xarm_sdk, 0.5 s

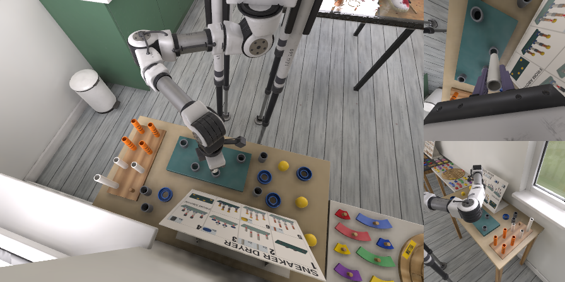R 640 -77 190, 0 0 -100, 87 50 0, 24. Base. Camera 853 -4 815, -41 -13 -90, -19 98 -6
arm.set_servo_cartesian([639.6, -76.9, 190.4, -179.8, 0.1, 119.9])
arm.set_gripper_position(185)
base.move(0.0, 0.0, 0.0)

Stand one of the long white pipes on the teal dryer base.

arm.set_servo_cartesian([637.9, -75.3, 167.4, -179.9, 0.1, 119.9])
arm.set_gripper_position(80)
